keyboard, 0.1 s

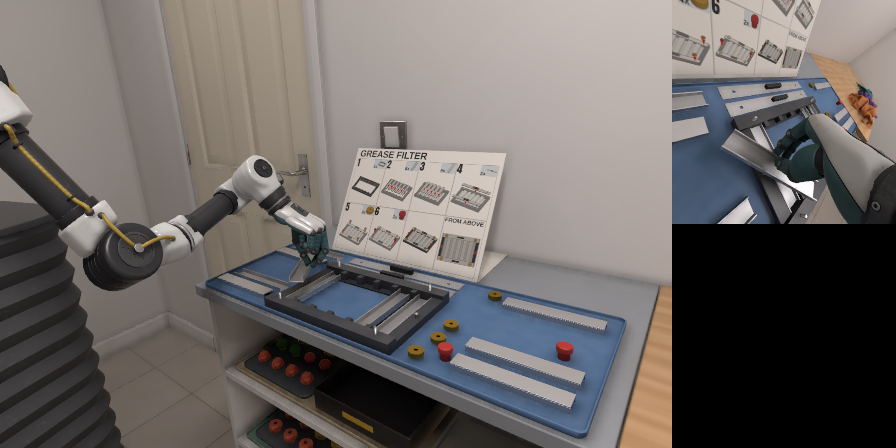R -83 362 885, -2 100 -3, 99 1 -14, 0, tips 15 40 124, 24 53 125, 6 53 125, -10 42 56, -22 42 51. Base. Camera 1284, -2 30 95, 100 7 0

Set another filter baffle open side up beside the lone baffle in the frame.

> d7 s9 e5
